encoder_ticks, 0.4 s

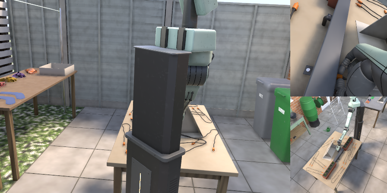R joints -54 38 54 -4 -73 26, 468 552 27, -31 -10 -95, 82 48 -32, 2, tips 17 41 128, 24 71 131, 8 54 76, -13 52 67. Torso joints 693. Base. Camera -732 -655 803, 62 73 -30, 77 -63 5
1437,2476,2665,1997,1212,2339,2,17,41,128,24,71,131,8,54,76,-13,52,67,693,0,0,2048

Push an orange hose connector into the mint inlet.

1445,2479,2730,2006,1152,2313,7,20,38,128,23,76,130,8,53,82,-13,50,73,693,0,0,2047
